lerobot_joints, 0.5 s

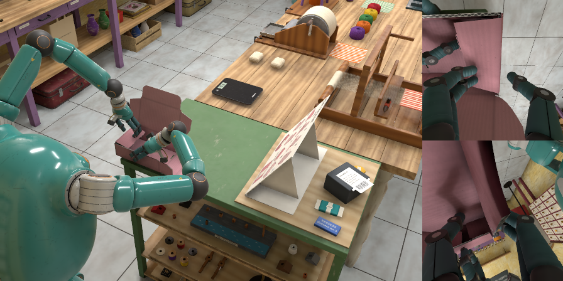R joints 72 43 -54 88 -66 73 48, 434 3 890, -35 66 -66, -93 -14 35, 43, tips 0 -59 148, 12 0 142, -12 2 142. L joints 141 40 -138 101 -58 35 152, 515 102 925, 20 -4 -98, -3 100 -5, 51, tips 0 35 145, 12 -34 141, -12 -34 146. Torso joints 452. Base. Camera -493 -967 2057, 65 42 -63, 56 -83 2
{"right_j1.pos": 72.0, "right_j2.pos": 43.3, "right_j3.pos": -53.9, "right_j4.pos": 87.6, "right_j5.pos": -66.3, "right_j6.pos": 73.1, "right_j7.pos": 47.6, "right_grip.pos": 34, "right_thumb_x.pos": 0.0, "right_thumb_y.pos": -59.3, "right_thumb_z.pos": 147.7, "right_index_x.pos": 11.5, "right_index_y.pos": -0.2, "right_index_z.pos": 142.0, "right_middle_x.pos": -11.5, "right_middle_y.pos": 2.4, "right_middle_z.pos": 142.0, "left_j1.pos": 140.9, "left_j2.pos": 40.3, "left_j3.pos": -137.6, "left_j4.pos": 101.2, "left_j5.pos": -58.3, "left_j6.pos": 35.3, "left_j7.pos": 152.5, "left_grip.pos": 41, "left_thumb_x.pos": 0.0, "left_thumb_y.pos": 34.6, "left_thumb_z.pos": 145.5, "left_index_x.pos": 11.5, "left_index_y.pos": -33.7, "left_index_z.pos": 141.5, "left_middle_x.pos": -11.5, "left_middle_y.pos": -33.9, "left_middle_z.pos": 146.3, "t1.pos": 451.6, "forward.pos": 0.0, "left.pos": 0.0, "turn_left.pos": 0.0}

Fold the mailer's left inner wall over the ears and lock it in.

{"right_j1.pos": 72.4, "right_j2.pos": 42.9, "right_j3.pos": -55.1, "right_j4.pos": 85.8, "right_j5.pos": -65.5, "right_j6.pos": 75.2, "right_j7.pos": 49.9, "right_grip.pos": 32, "right_thumb_x.pos": 0.0, "right_thumb_y.pos": -59.3, "right_thumb_z.pos": 147.2, "right_index_x.pos": 11.5, "right_index_y.pos": -0.5, "right_index_z.pos": 141.9, "right_middle_x.pos": -11.5, "right_middle_y.pos": -3.7, "right_middle_z.pos": 138.4, "left_j1.pos": 144.3, "left_j2.pos": 42.6, "left_j3.pos": -138.6, "left_j4.pos": 103.9, "left_j5.pos": -59.7, "left_j6.pos": 37.1, "left_j7.pos": 150.2, "left_grip.pos": 67, "left_thumb_x.pos": 0.0, "left_thumb_y.pos": 49.2, "left_thumb_z.pos": 145.5, "left_index_x.pos": 11.5, "left_index_y.pos": -56.3, "left_index_z.pos": 149.6, "left_middle_x.pos": -11.5, "left_middle_y.pos": -48.3, "left_middle_z.pos": 146.3, "t1.pos": 448.9, "forward.pos": -0.1, "left.pos": 0.0, "turn_left.pos": 0.0}
